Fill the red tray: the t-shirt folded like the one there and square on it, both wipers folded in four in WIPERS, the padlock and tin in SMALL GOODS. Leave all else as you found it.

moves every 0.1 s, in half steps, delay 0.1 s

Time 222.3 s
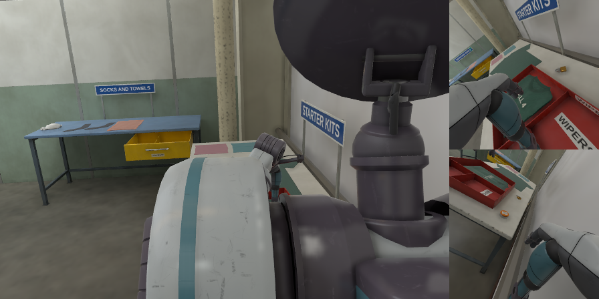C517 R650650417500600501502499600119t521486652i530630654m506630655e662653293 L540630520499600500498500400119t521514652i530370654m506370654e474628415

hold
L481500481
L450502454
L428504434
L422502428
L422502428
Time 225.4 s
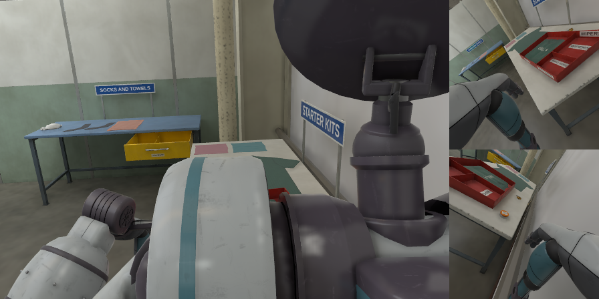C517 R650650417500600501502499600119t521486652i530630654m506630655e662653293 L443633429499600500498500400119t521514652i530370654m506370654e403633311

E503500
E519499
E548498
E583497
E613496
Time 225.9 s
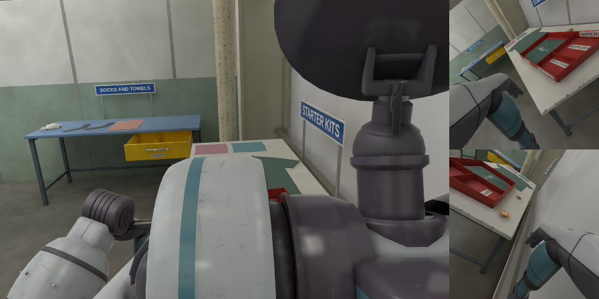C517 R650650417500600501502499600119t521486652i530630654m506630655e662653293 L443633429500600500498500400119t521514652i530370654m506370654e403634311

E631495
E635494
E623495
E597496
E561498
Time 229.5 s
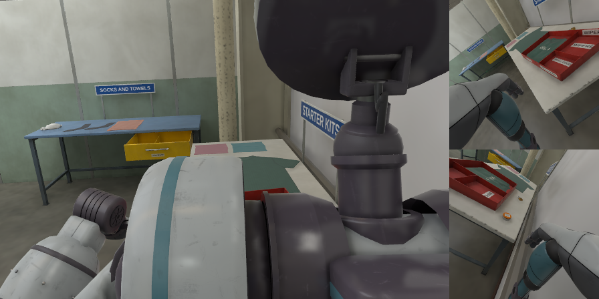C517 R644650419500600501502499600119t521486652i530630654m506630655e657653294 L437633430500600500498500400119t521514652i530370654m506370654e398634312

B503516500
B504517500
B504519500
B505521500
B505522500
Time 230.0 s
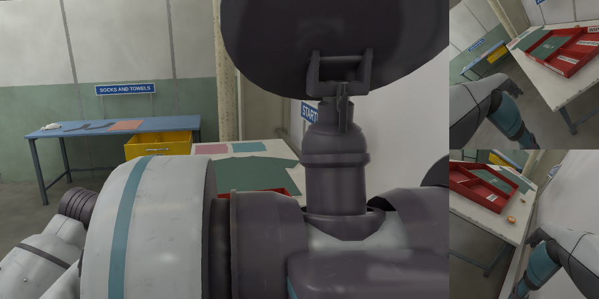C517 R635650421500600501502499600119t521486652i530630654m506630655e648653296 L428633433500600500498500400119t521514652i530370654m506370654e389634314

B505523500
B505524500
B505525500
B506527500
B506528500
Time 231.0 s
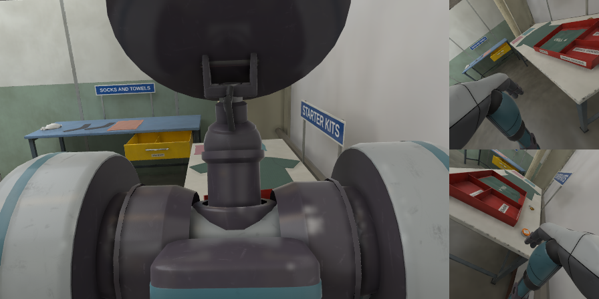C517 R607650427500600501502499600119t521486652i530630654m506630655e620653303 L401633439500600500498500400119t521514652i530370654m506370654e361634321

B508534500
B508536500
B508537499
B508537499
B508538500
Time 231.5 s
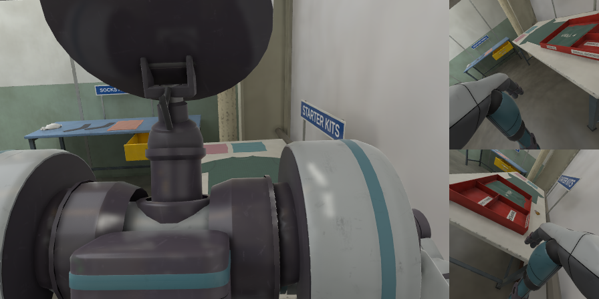C517 R587650432500600501502499600119t521486652i530630654m506630655e602653308 L381633444500600500497500400119t521514652i530370654m506370654e343634326

B508538500
B508539500
B509540500
B509541500
B509541500
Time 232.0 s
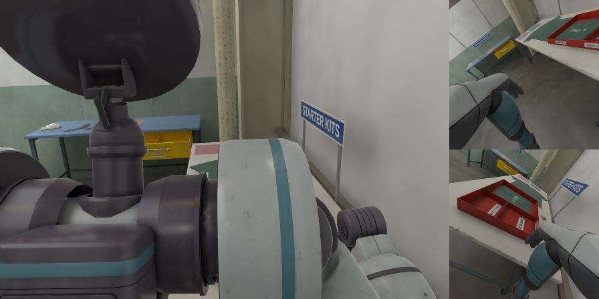C517 R566650437500600501502499600119t521486652i530630654m506630655e581653312 L360633449500600500497500400119t521514652i530370654m506370654e322634331

B509541500
B509541500
B509541500
B509542500
B509542500
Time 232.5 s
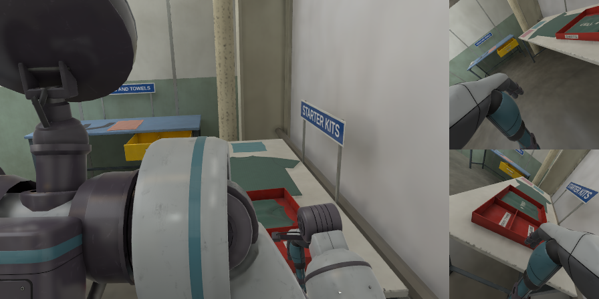C517 R545650442500600501502499600119t521486652i530630654m506630655e560653318 L338633455500600500497500400119t521514652i530370654m506370654e301634336

B509542500
B509542500
B509543500
B509543500
B509542500
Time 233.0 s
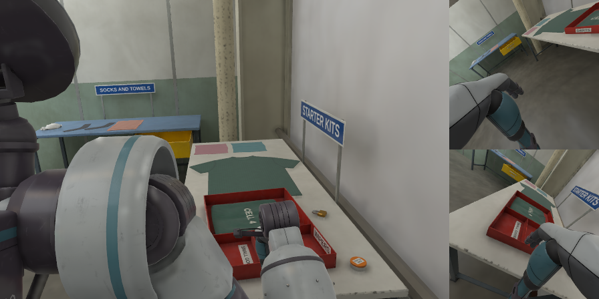C517 R522650448500600501502499600119t521486652i530630654m506630655e537653323 L316633460500600500497500400119t521514652i530370654m506370654e278634341

B509541500
B509541500
B509541500
B509541500
B509541500
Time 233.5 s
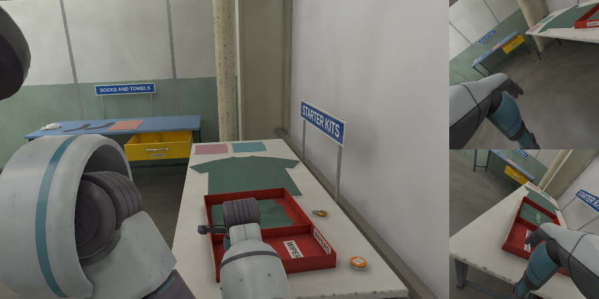C517 R500650453500600501502499600119t521486652i530630654m506630655e515653328 L294633465500600500497500400119t521514652i530370654m506370654e256634347

B509540500
B508539499
B508539499
B508538500
B508537500
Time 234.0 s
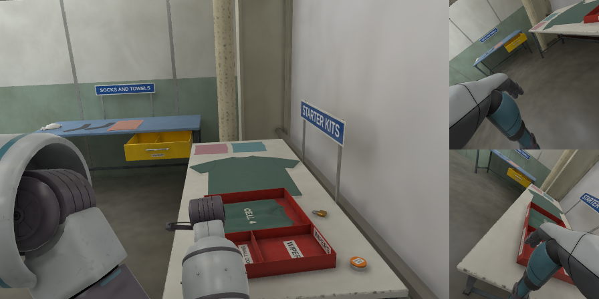C517 R480650458500600501502499600119t521486652i530630654m506630655e494653333 L273633470500600500497500400119t521514652i530370654m506370654e235634352

B508537500
B508536500
B508535500
B507534500
B507533500
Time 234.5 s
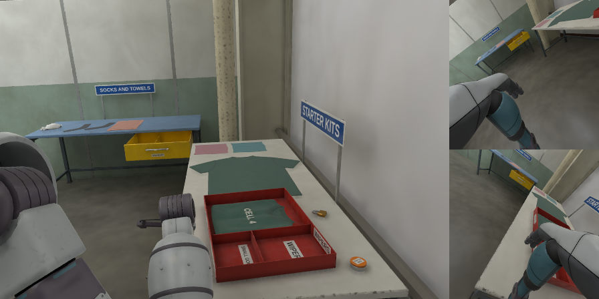C517 R460650463500600501502499600119t521486652i530630654m506630655e475653338 L254633475500600500497500400119t521514652i530370654m506370654e216634357

B507532500
B507530500
B506529500
B506528500
B506528500
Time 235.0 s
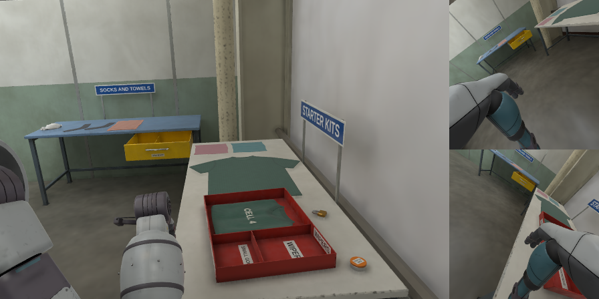C517 R444650467500600501502499600119t521486652i530630654m506630655e458653342 L238633479500600500497500400119t521514652i530370654m506370654e199634361

B506526500
B505525500
B505523500
B505522500
B504521500
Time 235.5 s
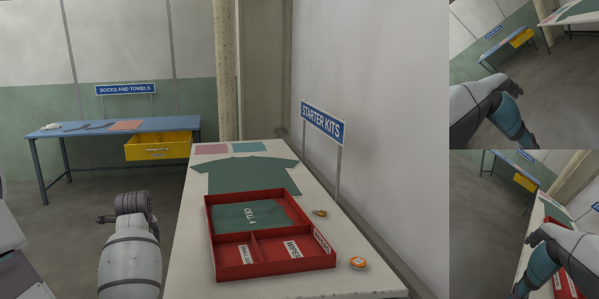C517 R431650470500600501502499600119t521486652i530630654m506630655e444653345 L224633482500600500497500400119t521514652i530370654m506370654e186634364

B504520500
B504518500
B504516500
B503514500
B503513500
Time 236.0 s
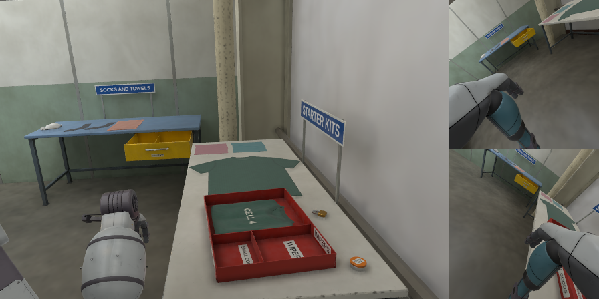C517 R421650472500600501502499600119t521486652i530630654m506630655e434653348 L215633485500600500497500400119t521514652i530370654m506370654e176634366

B502512500
B502511500
B502509500
B502507500
B501505500
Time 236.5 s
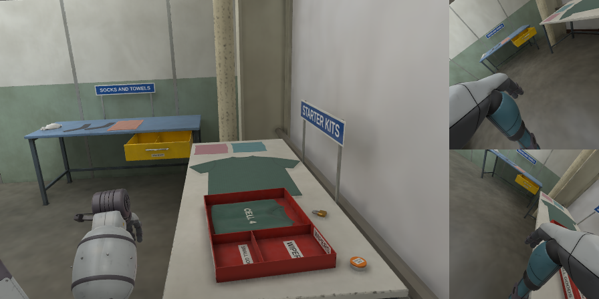C517 R415650473500600501502499600119t521486652i530630654m506630655e428653349 L209633486500600500497500400119t521514652i530370654m506370654e170634368

B501504500
hold
hold
B501501499
B503503497
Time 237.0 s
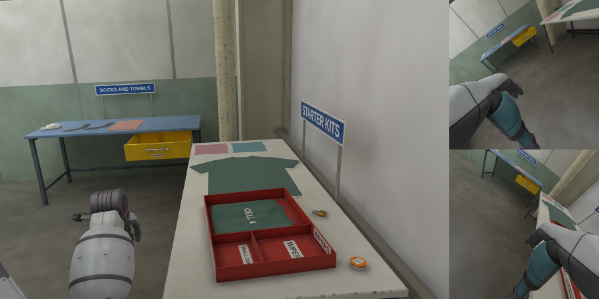C517 R414650474500600501502499600119t521486652i530630654m506630655e427653350 L208633486500600500497500400119t521514652i530370654m506370654e168634368

B506505495
L498502502 B509506494
B511508492
B513510491
B515511489
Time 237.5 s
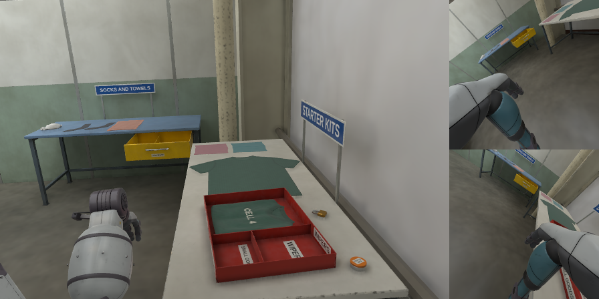C517 R414650476500600501504499600119t521486652i530630654m506630655e424653351 L208633493500600500495500400119t521514652i530370654m506370654e165634374

B518512487
B520514485
B522516484
B524518483
B527519481
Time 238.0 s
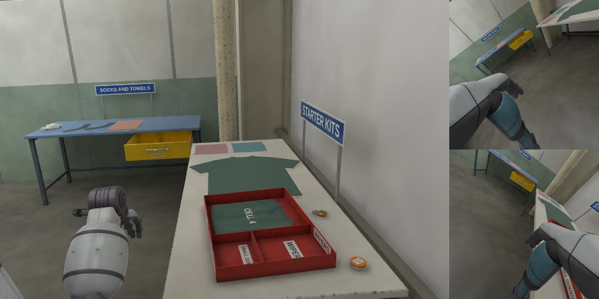C517 R412650481500600501509499600119t521486652i530630654m506630655e416653355 L207633509500600500490500401119t521514652i530370654m506370654e159634392

B529520480
B530522478
B532523477
B535524475
B537526474
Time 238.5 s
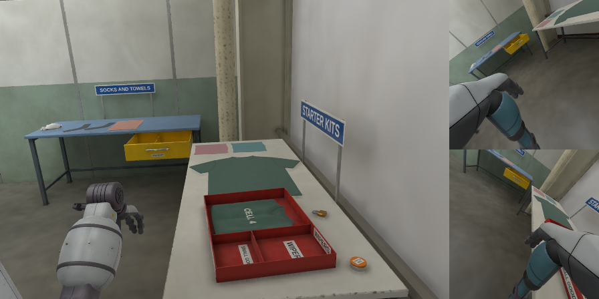C517 R410650489500600501517499598119t521486652i530630654m506630655e405653363 L208633533500600500482500402119t521514652i530370654m506370654e151634419

B538527472
B540528471
B542529470
B543531469
B545532468
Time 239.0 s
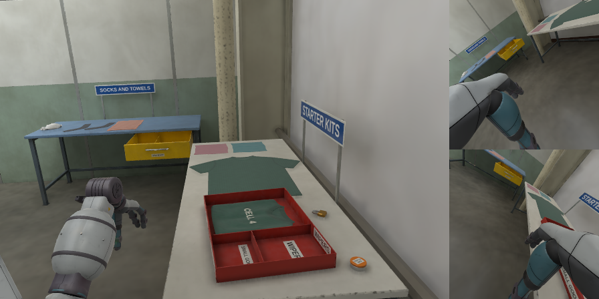C517 R409650499500600501528499596119t521486652i530630654m506630655e391653375 L213633564500600500472500404119t521514652i530370654m506370654e144633457

B547532467
B548533466
B549534465
B550535464
B552536463
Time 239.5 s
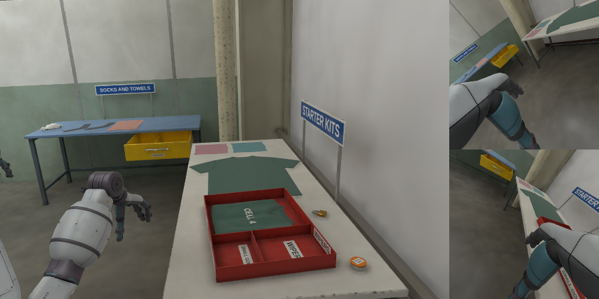C517 R409650512500600501539499592119t521486652i530630654m506630655e375653391 L222633601500600500460500408119t521514652i530370654m506370654e141633502

B553537463
B554537462
B554537461
B555538460
B556539460
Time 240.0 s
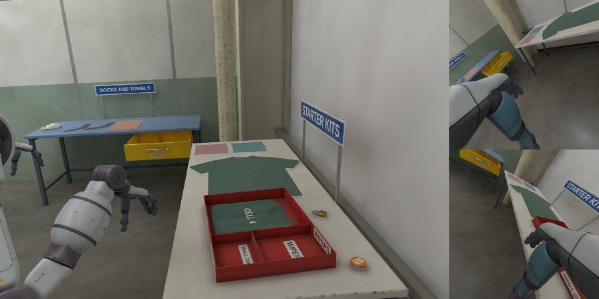C517 R411650526500600501552499585119t521486652i530630654m506630655e360653411 L239633641500600500447500415119t521514652i530370654m506370654e144633554

B557539460
B558539460
B558540459
B558540459
B558540458
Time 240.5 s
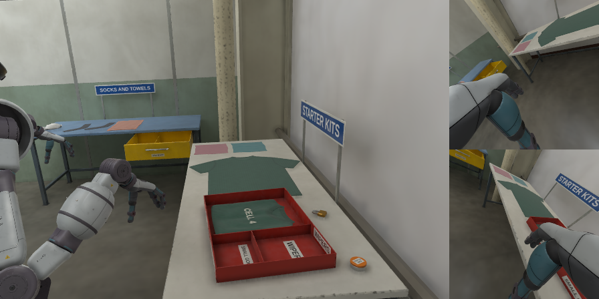C517 R415650541500600501564499577119t521486652i530630654m506630655e348653434 L262633681500600500435500424119t521514652i530370654m506370654e155633608

B558540459
B558540459
B558540459
B558539458
B558539459
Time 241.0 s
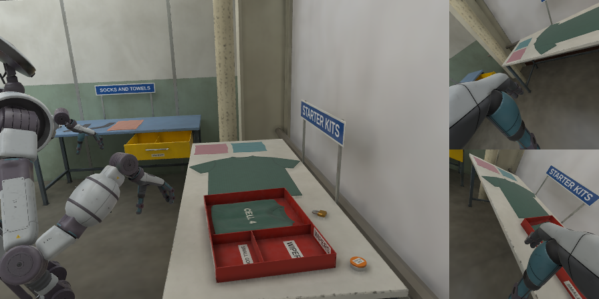C517 R421650556501600501575499566119t521486652i530630654m506630655e338653460 L291633716500600500424500435119t521514652i530370654m506370654e175633661

B558539459
B557539460
B556539460
B555539461
B555538461
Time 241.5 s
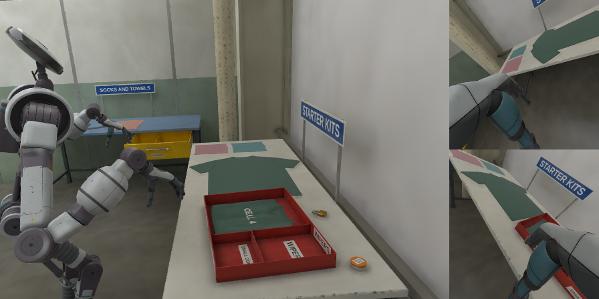C517 R429650568501600501584499554119t521486652i530630654m506630655e333653486 L325633747500600500415500447119t521514652i530370654m506370654e202633710

B554537461
B553536462
B552536463
B551535464
B549534465
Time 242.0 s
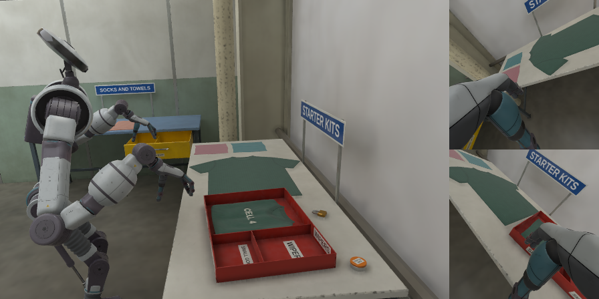C517 R439650579501600501591499542119t521486652i530630654m506630655e332653511 L361633770500600500409500459119t521514652i530370654m506370654e234633752

B548533466
B547533467
B545532468
B543531469
B542529470
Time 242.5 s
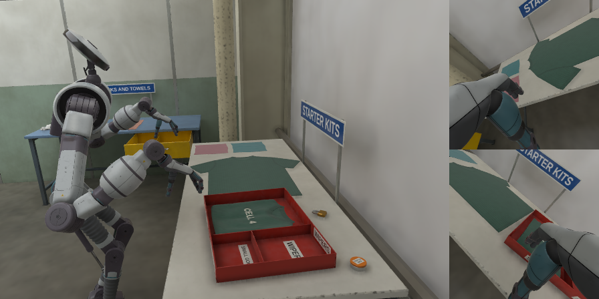C517 R448650587501600500595499530119t521486652i530630654m506630655e334653534 L395633787500600500404500471119t521514652i530370654m506370654e267633785

B541528471
B539527472
B537526473
B535525475
B533523477
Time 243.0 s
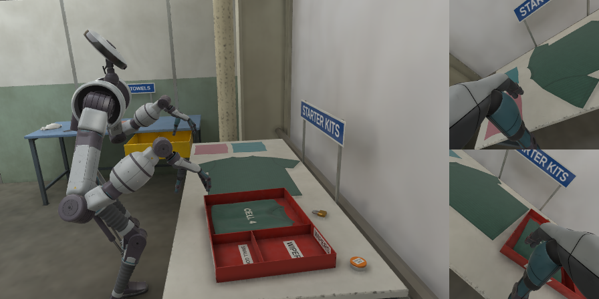C517 R457650593501600500598499520119t521486652i530630654m506630655e338653552 L425633797500600500402500481119t521514652i530370654m506370654e298633809

B530522478
B528520479
B527519481
B525518482
B522516484
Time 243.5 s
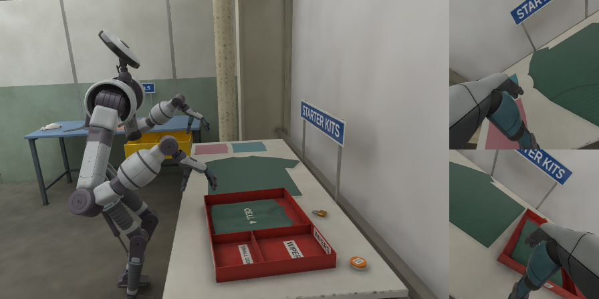C517 R463650597501600500599499513119t521486652i530630654m506630655e342653566 L445633803500600500401500488119t521514652i530370654m506370654e322633825

B520515485
B518513487
B516511489
B513509491
B511508492
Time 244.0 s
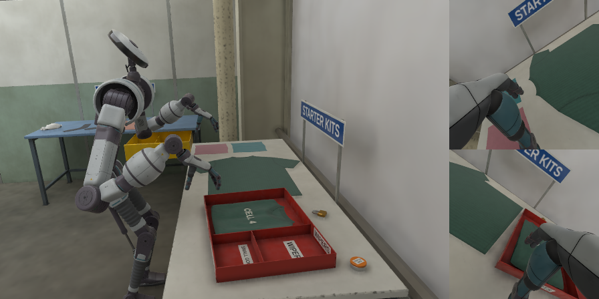C517 R468650599501600500600499508119t521486652i530630654m506630655e346653575 L461633806500600500400500493119t521514652i530370654m506370654e339633834

B509507493
B507505495
B504503497
hold
hold
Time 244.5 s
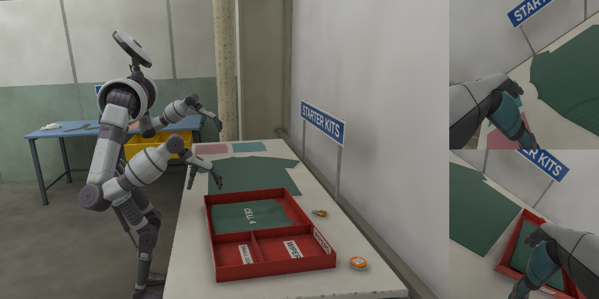C517 R470650600501600500600499505119t521486652i530630654m506630655e347653578 L468633807500600500400500495119t521514652i530370654m506370654e347633838

hold
hold
hold
R516500509t500501500i500499500m500499500 L518502491t500499500i500501500m500501500
R531500518t500504501i500496501m500495500 L535504478500502500500t500496501i500504501m500505500
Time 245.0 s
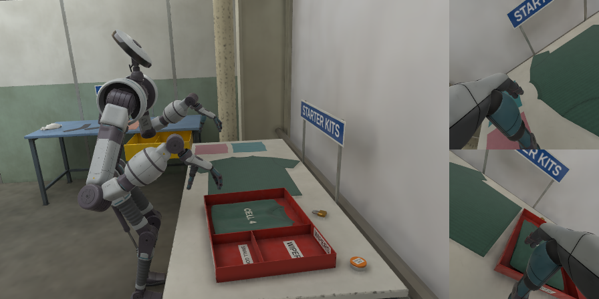C517 R470650600501600500600499505119t521486652i530630654m506630655e347653578 L468633806500600500400500495119t521514652i530370654m506370654e347634838

R551500527t500508501i500492501m500492500 L560508463t500492501i500508501m500508500
R564502533t500510501i500490501m500490500 L576512454500502500500t500490501i500510501m500511500
R570500536t500511500i500490500m500489500 L583512452500504500500t500489500i500510500m500511500
R570500536t500511500i500490500m500489500 L583512452t500489500i500510500m500511500e595514485
R570500536t500511500i500490500m500489500 L583510452498504498500t500489500i500510500m500511500
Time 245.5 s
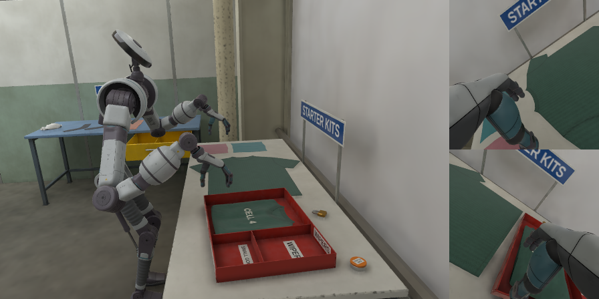C517 R485650608500600500600500505097t522499653i530616655m506617654e363654577 L485636796499600501400499498097t522501653i530384655m506383654e365633840

R570500534t500511500i500489500m500489500e579510520 L585512452t500489500i500511500m500511500
R570500534t500511500i500489500m500489500e577510524 L584514454498504498500t500489500i500511500m500511500
R570502534t500511500i500490500m500489500 L584516454t500489500i500510500m500511500
R571500532500502500500t500511500i500490500m500489500 L586516458500502498500t500489500i500510500m500511500
R571500532t500510500i500489500m500488500 L586516458500504498500t500490500i500511500m500511500
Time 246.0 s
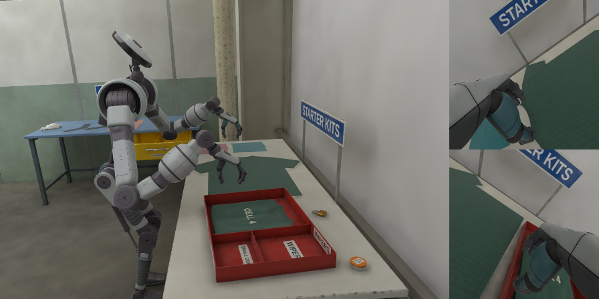C517 R504651617500600500600500505064t522516653i530600655m506600655e385656582 L507639784499600500400499500064t522484653i530400655m506400655e390637832

R571500532t500509500i500494500m500490500 L586516458t500491500i500510500m500506500
R571500532t500507500i500494500m500495500 L586516460498504498500t500493500i500505500m500505500
R573500528t500502500i500496500m500497500 L588518460t500498500i500503500m500504500
R573502528t500502500 L588518462t500498500
R573502528t500504499i500496499m500497499 L588520464500504498500t500496499i500505499
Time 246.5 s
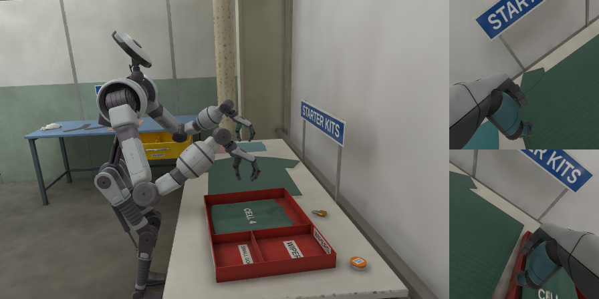C517 R523651625499600500600501504043t522526653i530589655m506589655e404655588 L530644774499600500400499503043t522474653i530411655m506411654e410639821

R573502526t499500500i500499500m500499500 L590518464t499500500i500501500
R573504528t500501500 L590518464500504498500t500499500
R571508528i500501500 L588518464498504498500
R571510528 L588520466498504496500
R571512528 L590520466500504496500
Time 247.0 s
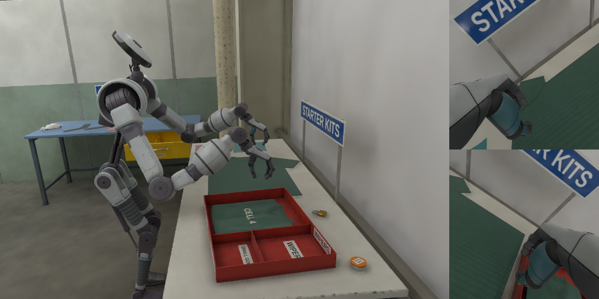C517 R541652631499600500600501504040t521528653i530588655m506588654e421652596 L551648765498600500400498506040t521472653i530412655m506412654e429637808

R571514526 L590520466
R571518524 L590520466500504498500
R571522522 L590524468
R571524518 L589526472498504498500
R571526516 L589530476
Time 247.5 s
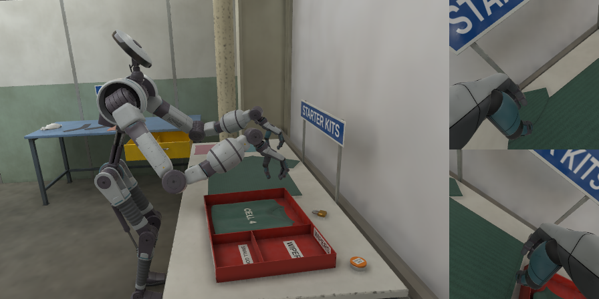C517 R562656638499600500600501504040t521528653i530588654m506588654e435647605 L577655756499600500401499510040t521472653i530412655m506412654e446630793

R572530510 L589534482500504496500
R566538505 L587542486
R558544501 L581546492500502498500
R544542498 L560544495
R530534498 L538536496
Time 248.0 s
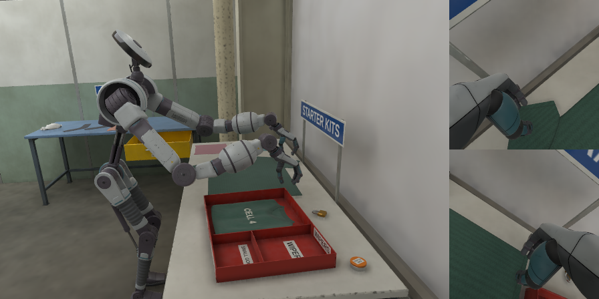C517 R579665640499600500600501504040t521528653i530588654m506588654e446642613 L600665753498600500401498513040t521472653i530412655m506412654e462618778

R512518499 L518524497500500496500
R502506500
hold
hold
hold
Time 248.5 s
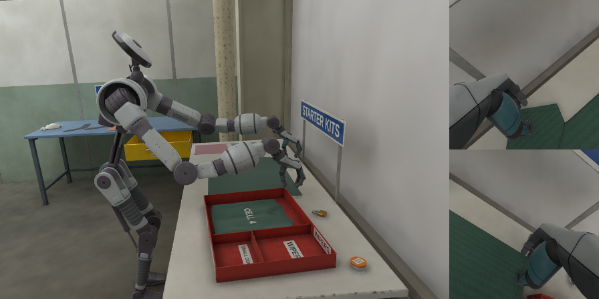C517 R582669640500600500600500504040t521528653i530588654m506588654e447641615 L603668752500600500401500513040t521472653i530412655m506412654e465614773

hold
R500500498
L502502500
hold
hold
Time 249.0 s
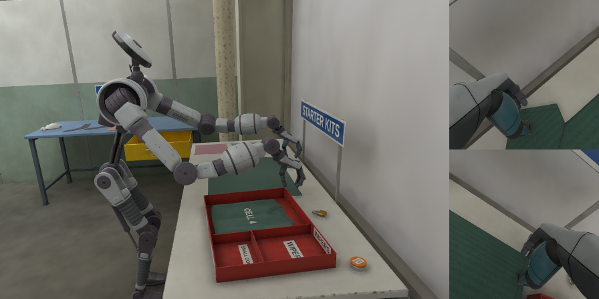C517 R582669640500600500600500504040t521528653i530588654m506588654e447641614 L603669752500600500401500513040t521472653i530412655m506412654e465614773

R500502500
hold
R502504500 L500502500
R504508500 L500508500
R508516498 L500516498500502500500
R512522499 L500524498500504498500
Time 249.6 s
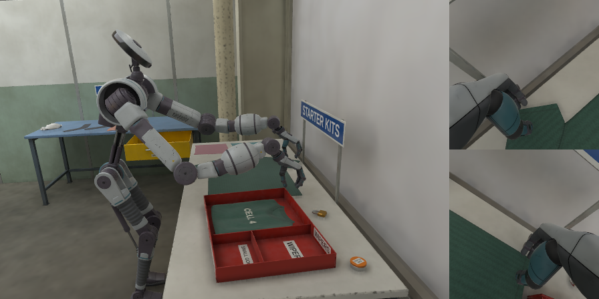C517 R582670640500600500600500504040t521528653i530588654m506588654e447641615 L603669752500600500401500513040t521472653i530412655m506412654e465614773

R514526499500500498500 L502526498
R514526501 L502528500500502498500
R512524501500500498500 L500524500
R510518501 L500520500500502498500
R506512500500500498500 L500512500
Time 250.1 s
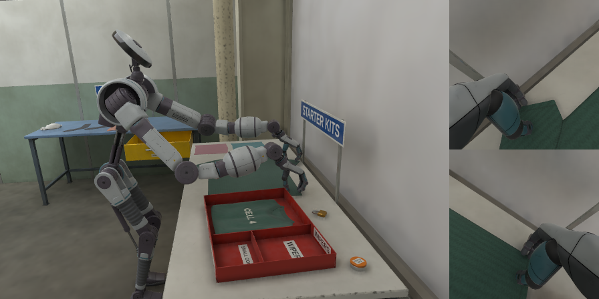C517 R586676640501600500600499504040t521528653i530588654m506588654e449640616 L604676752501600500401501516040t521472653i530412655m506412654e465615771

L500504502500502500500
hold
R500500500 L500500500
hold
hold
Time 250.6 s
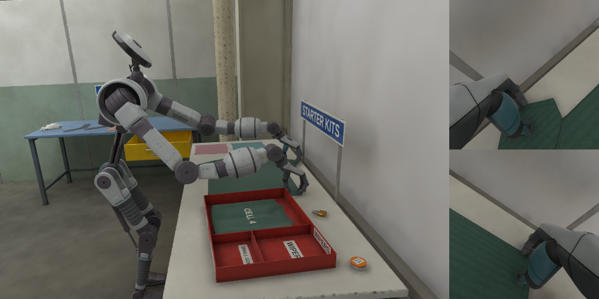C517 R587677640502600500600498504040t521528653i530588654m506588654e449640617 L604677752502600500401502517040t521472653i530412655m506412654e465615771

hold
L500498502
hold
L500498500
R500500502
hold
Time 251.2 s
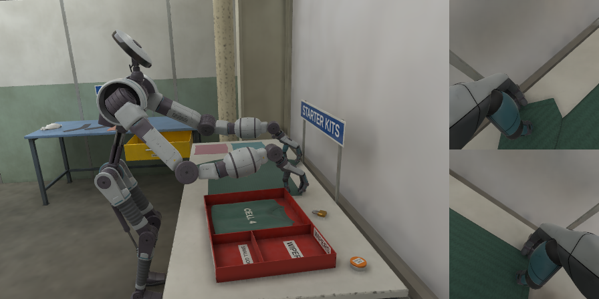C517 R587678640502600500600498504040t521528653i530588654m506588654e449640617 L604677752502600500401502517040t521472653i530412655m506412654e465615771

R500500500 L500502500
R500504500 L500504500
R500506500 L500506500
R500506500 L500506500
hold
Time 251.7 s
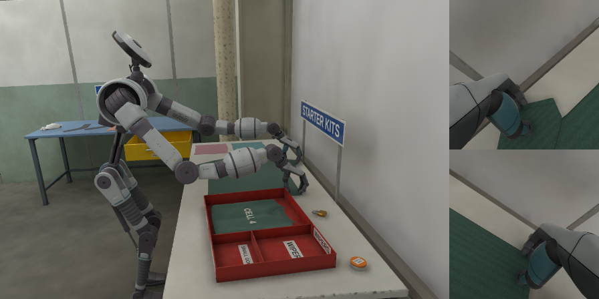C517 R587678640502600500600498504040t521528653i530588654m506588654e449640617 L604678752502600500401502517040t521472653i530412655m506412654e465615771

Rm500501500
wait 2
L500504500
L500506500
L502506500
L502502500
